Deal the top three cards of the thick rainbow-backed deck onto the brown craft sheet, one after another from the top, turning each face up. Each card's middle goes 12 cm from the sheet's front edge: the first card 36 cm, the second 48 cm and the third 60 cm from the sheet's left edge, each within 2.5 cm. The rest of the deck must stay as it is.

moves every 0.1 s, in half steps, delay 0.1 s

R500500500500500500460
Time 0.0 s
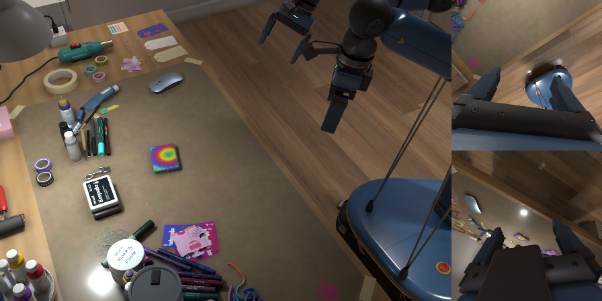C546 R536697534456588484582533454094e641657541 L556673440484599501528504596094e640645442

R490490490502498502460 L499494492500498502500
R472476477505494507460 L495488481499496504500
R456464464508492510500 L495482469501494506500
R447458452510490512500 L493476460501492508500
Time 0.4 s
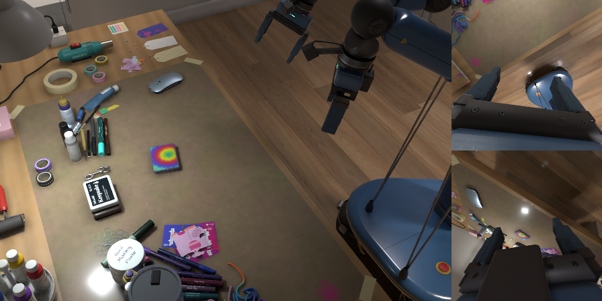C546 R530692529453587486582538458083e636657541 L555671436481598500525505597094e640645441

R439452445512488514460 L494474454498490510500
R431446441513486517460 L494470452498490512500
R424442436513484519462 L497470447498488512500
R419440431513484520500 L498466443498488512500
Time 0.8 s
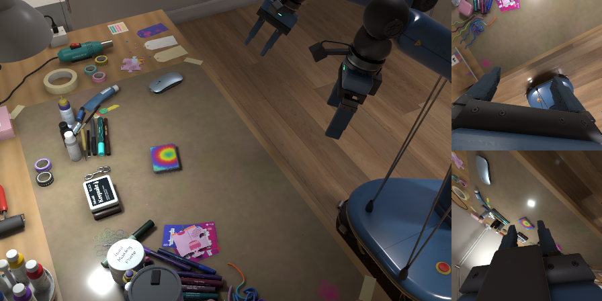C546 R517682518445583489581549469033e627657539 L554665427474597498518507598094e640645438

R417440427513484520500 L498464441498488514500
R416442424515482521500 L500464441498486514500
R414444424514480523500 L504464440498486512500
R414446424512482522500 L506464440496488511500
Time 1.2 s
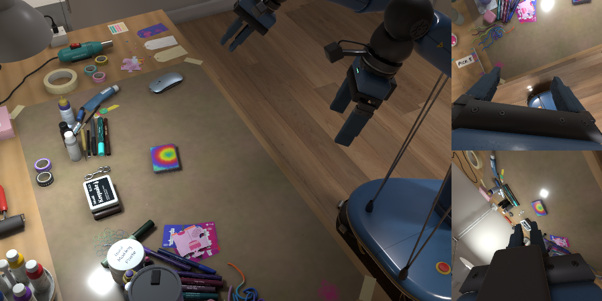C546 R496668499433573489574566488016e607651530 L554657412464593493506510599094e641645432

R417452427510482522500 L508464444496488513500
R419458427511482520500 L511466447496488511500
R424464434511484520500 L513468451496490510500
R430472437509486518500 L512470455496490510500
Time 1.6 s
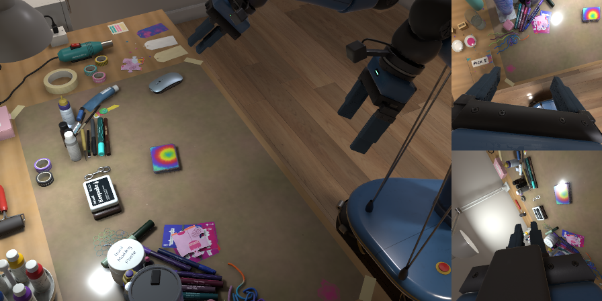C546 R480659485425564486565576502016e597645524 L556650401458590487497513599094e642645429

R440482447507486516500 L511474461496492510500
R449488455506488513500 L509480469497494508500
R467494470503492509500 L505486481497496504500
R488498490501496504500
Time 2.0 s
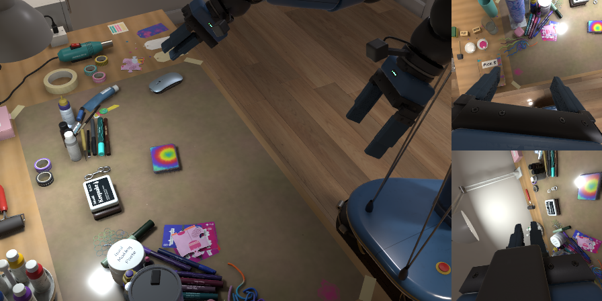C546 R467655473420557482555582512016e586636516 L558645393453586483491515598094e643645426

R500502502500500502500
L502498502
L502498500
R500502502 L500502500
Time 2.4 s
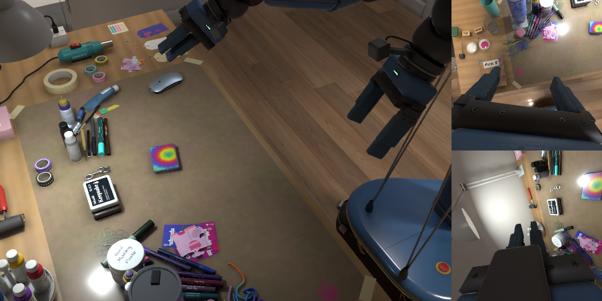C546 R467655473419556482554583512016e586636516 L559644393453586482491515598094e643645426

R500508500e500508500 L500508500e502510500
R500516500e500518500 L500516500e500518500
R500526500e500526500 L500524500e500528500
R500532502e500534500 L500532500e500534500
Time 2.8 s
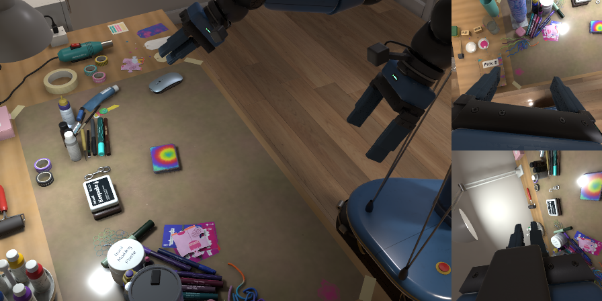C546 R467659473419556482554583512016e586639516 L559648393453586482491515598094e643648426

R500538500e500540500 L500540500e502540500
R500546500e500542500 L500546500e504544501
R500552500e502542500 L502552500e508546503
R502546500e502542500 L502546500e504544501
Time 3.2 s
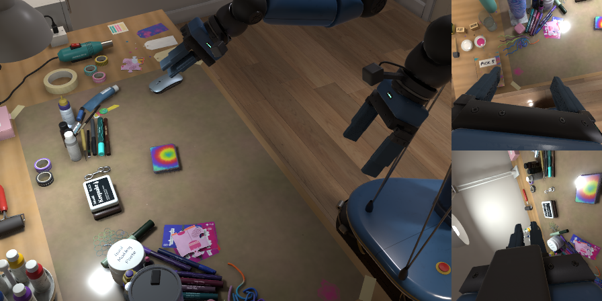C546 R466668473419556482555583512016e586646516 L558657393453586482491515598094e644655426

R502540500e500542500 L500540500e502542500
R500540500e500540500 L500540500e500542500
R500540500e500540500 L500540500e502542500
R500536500e500540500 L500538500e500540500
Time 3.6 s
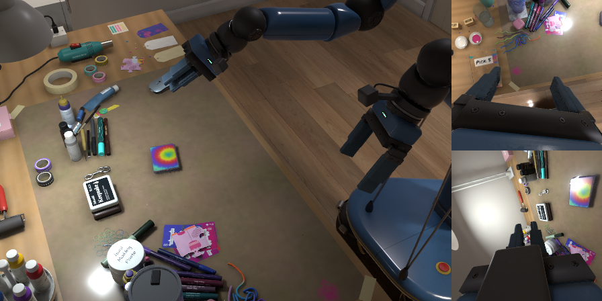C546 R467679473419556482554583512016e586657516 L558668393453586482491515598094e644667427

R502538500e500540500 L500538500e500540500
R502538500e500540500 L502538500e500540500
R500538500e500540500 L502536500e500540500
R500540500e500540500 L500540500e500542500
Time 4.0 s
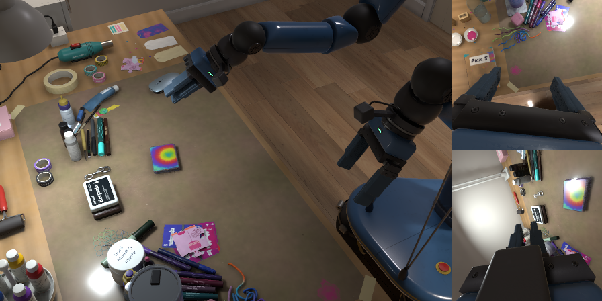C546 R467688473419556482555583512016e586666516 L559677393453586482491515598094e644676427

R500538500e500540500 L500540500e500540500
R500540500e500540500 L500540500e502540500
R500538500e500540500 L500538500e502540500
R502538502e500540500 L502538500e500540500
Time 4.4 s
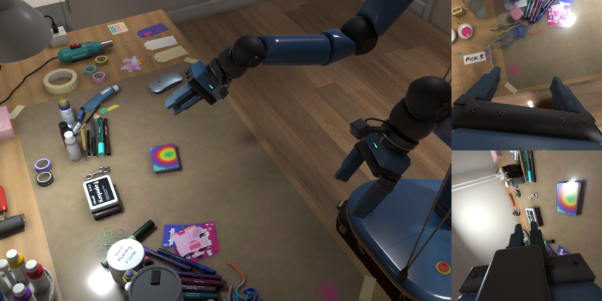C546 R467697473419556482554583512016e586675516 L558686393453586482491515598094e644685427

R502538502e500540500 L502538500e502540500
R500538500e500538500 L500538500e500540500
R500540500e500540500 L500538500e500540500
R500540500e500540500 L500540500e500540500
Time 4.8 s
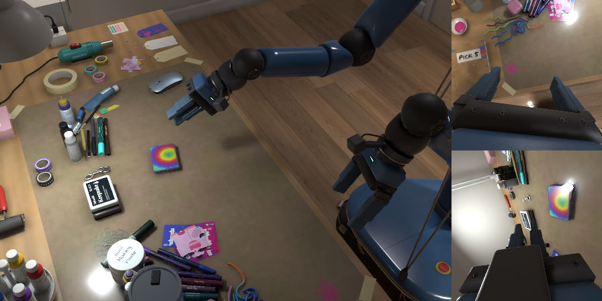C546 R467706473419556482554583512016e586684516 L559694393453586482491515598094e644693427

R500540500e500540500 L500540502e502540500
R500536500e500540500 L500538502e500540500
R500538500e500540500 L500538500e500540500
R502538500e500540500 L502538500e500540500
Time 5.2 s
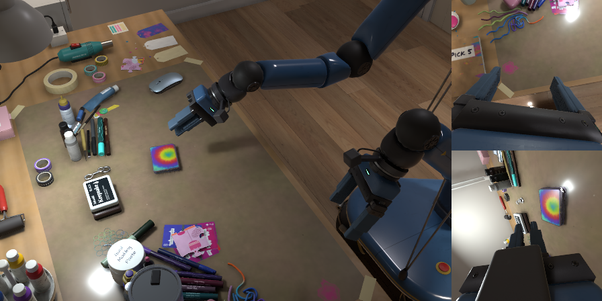C546 R466715473419556482554583512016e586693516 L558703393453586482491515598094e644702427

R502536500e500540500 L502536500e500540500
R500538500e500540500 L500538500e500540500
R500540500e500540500 L500538500e500540500
R500536500e500540500 L500536500e498540500
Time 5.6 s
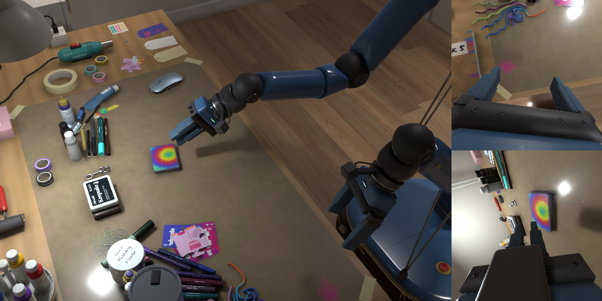C546 R467722473419556482555583512016e586700516 L559711393453586482491515598094e644709427

R500528500e498540500 L500528500e494538497
R500518500e498528500 L500520500e496528497
R500510500e500514500 L500510500e498514500
hold
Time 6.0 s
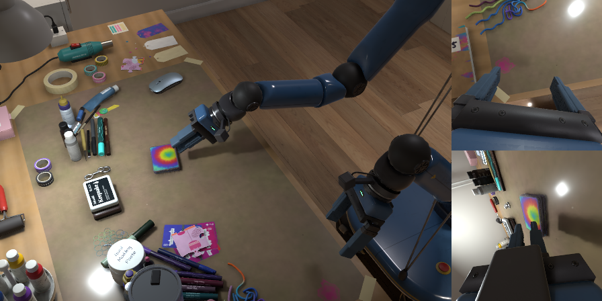C546 R466728473419556482554583512016e586708516 L558717393453586482491515598094e643717426

hold
hold
hold
R474504496
R451504489500498500500
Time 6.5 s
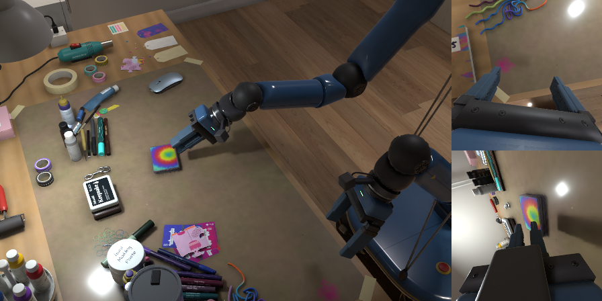C546 R467728473419556482554583512016e586708516 L559717393453586482491515598094e643717426

R445504488
R453510490
R469510492500498500500
R485508495
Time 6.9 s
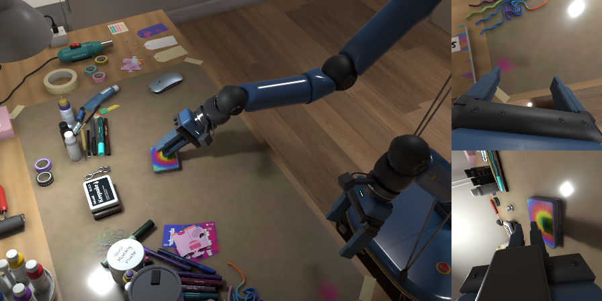C546 R455730470419556481554583513016e575697513 L558717393453586482491515598094e643717426

R494506497
R500508500
R500508500
R500508500
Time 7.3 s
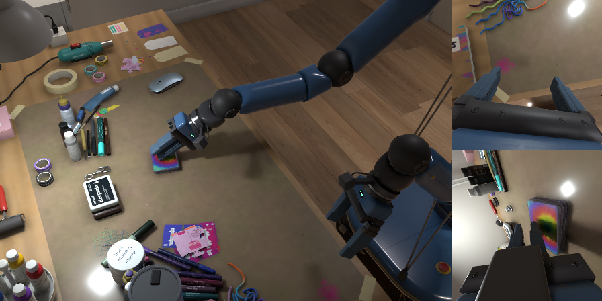C546 R453732470419556480554583513016e574696513 L559717393453586482491515598094e643717426

hold
hold
R502500500
R502496500
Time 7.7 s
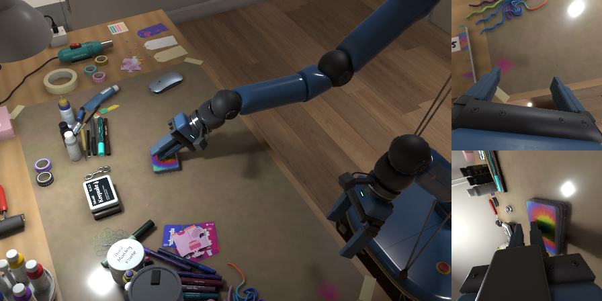C546 R453732470419556480554583513016e574696513 L559717393453586482491515598094e643717426

R500494500
R500494500
hold
R502500500
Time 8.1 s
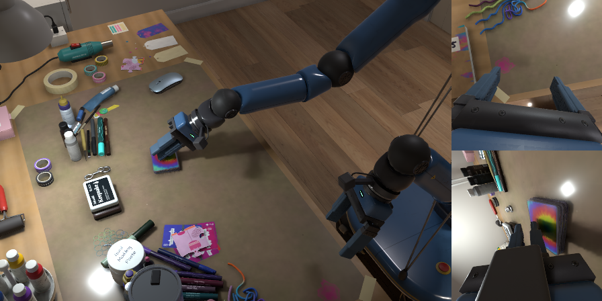C546 R453731470419556480554583513016e574696513 L558717393453586482491515598094e643717426

R500504500
R500506500
R504502501
R508500501
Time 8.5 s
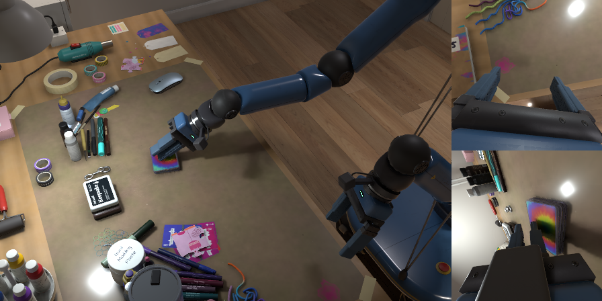C546 R453732470419556480554583513016e575696513 L558717393453586482491515598094e643717426

R510500502
R513500504
R513500504
R514500502
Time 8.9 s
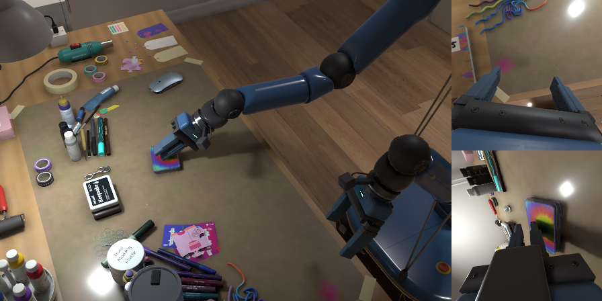C546 R456732470419556480554583513016e576699514 L559717393453586482491515598094e643717426

R514500502
R513500504
R511500504
R510500502
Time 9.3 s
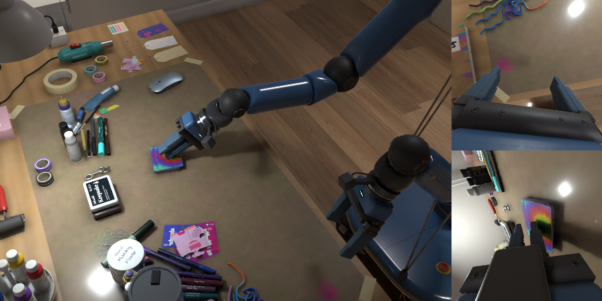C546 R459732471419556480554583513016e580702515 L559717393453586482491515598094e643717426

hold
R502500500
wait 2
R500496500
R504490501
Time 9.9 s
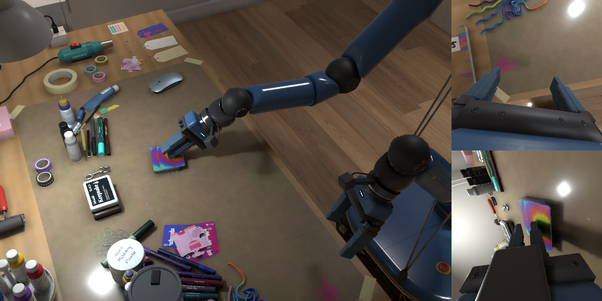C546 R460732471419556480554583513016e580703515 L559717393453586482491515598094e643717426

R521488506
R543490510
R552496513
R551506513
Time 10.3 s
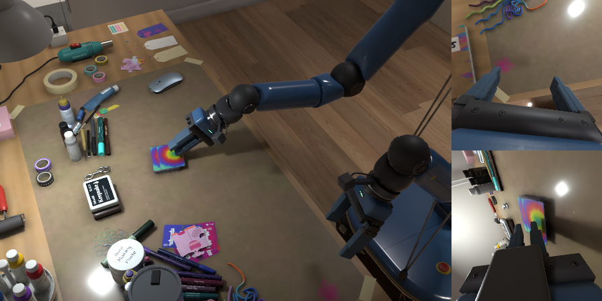C546 R468730473419556480554583513016e587709517 L558717393453586482491515598094e643717426

R533518508
R513524504
R498522500
R488514498
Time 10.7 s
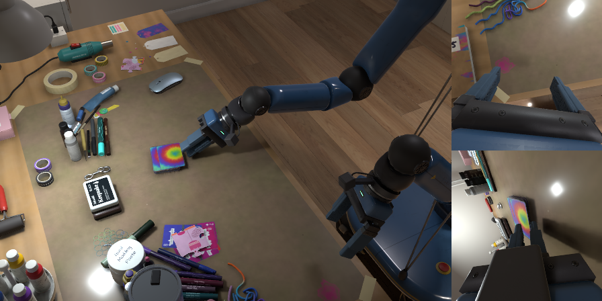C546 R472735474419556480554583513016e591713519 L558717393453586482491515598094e643717426

R482506497
R480500497
R488498498
hold
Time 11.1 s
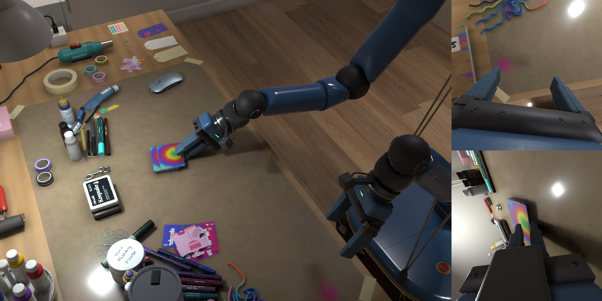C546 R468735473419556480554583513016e588710518 L558717393453586482491515598094e643717426

R500500500
hold
R500500500500500500484
hold
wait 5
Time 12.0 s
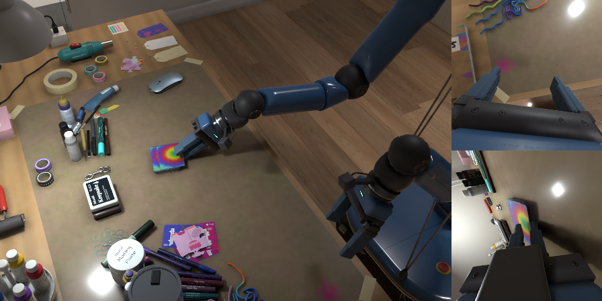C546 R468735473419556480554583513009e588710518 L559717393453586482491515598094e643717426

hold
R502500500
hold
hold
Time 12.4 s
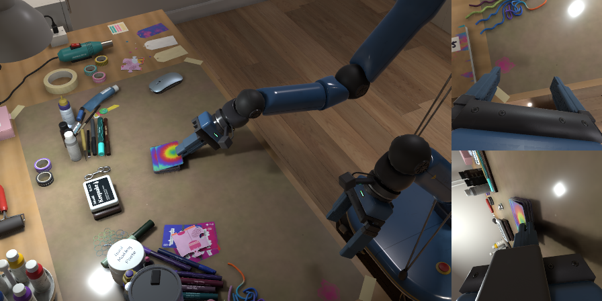C546 R468734473419555480553584513003e588710518 L559717393453586482491515598094e643717426

hold
R500498500 L500500500
R498486500
R492474497
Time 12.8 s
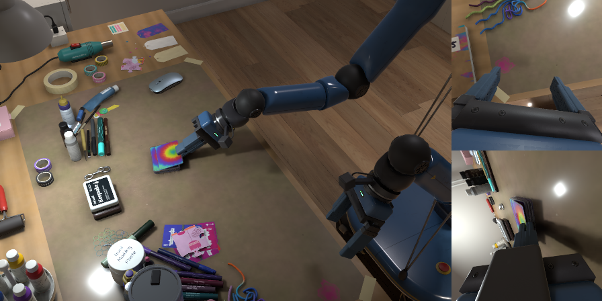C546 R468732473419555480553584513001e588710518 L559717393453586482491515598094e643717426

R489468496
R492458499
R498454500504498499500
R507458495518486503500
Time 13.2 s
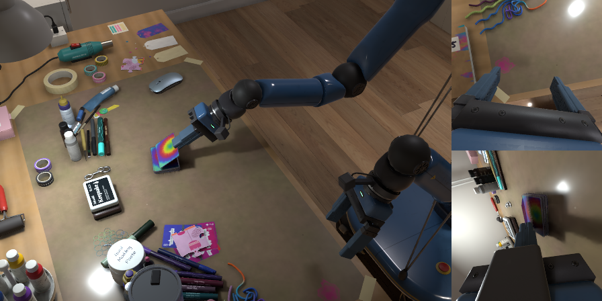C546 R466724473419556481554583514000e585708516 L558717393453587482491515598094e643717426

R514470490533474506500
R521476485545464510500
R528478481554458514500
R539480476562452515500
